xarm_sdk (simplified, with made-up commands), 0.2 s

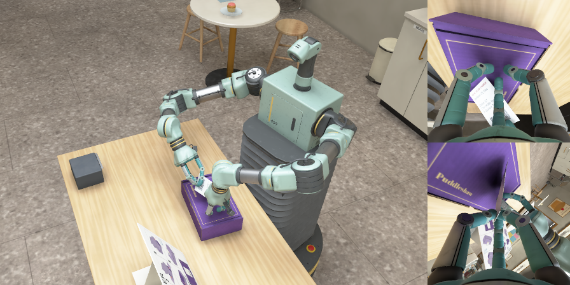R 502 -49 957, -2 74 -67, -1 67 74, 0, tips 0 -12 146, 4 0 146, -7 4 147. L 506 45 896, -4 -20 -98, 94 32 -10, 20, tips 0 18 147, 17 -8 147, -14 -8 147. Base. Camera 1201 770 2127, -51 -54 -67, -75 66 4
right.set_servo_cartesian([502.2, -49.3, 957.2, 131.9, -0.1, -178.8])
right.set_gripper_position(0)
right.move_thumb(0.0, -12.2, 145.7)
right.move_index(4.1, -0.4, 145.9)
right.move_middle(-6.6, 3.7, 146.5)
left.set_servo_cartesian([505.7, 44.8, 896.3, -174.0, 10.2, 110.1])
left.set_gripper_position(119)
left.move_thumb(0.0, 18.1, 146.8)
left.move_index(17.3, -8.3, 147.3)
left.move_middle(-14.4, -8.1, 146.5)
base.move(0.0, 0.0, 0.0)

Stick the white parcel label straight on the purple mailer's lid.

right.set_servo_cartesian([500.9, -39.3, 959.8, 130.5, 0.9, -172.2])
right.move_thumb(0.0, -7.8, 143.6)
right.move_index(-4.0, -2.6, 141.7)
right.move_middle(1.6, -1.2, 141.5)
left.set_servo_cartesian([495.5, 47.7, 924.2, -172.7, 12.5, 108.1])
left.set_gripper_position(115)
left.move_thumb(0.0, 17.1, 146.8)
left.move_index(16.1, -8.8, 146.8)
left.move_middle(-14.6, -8.4, 146.7)
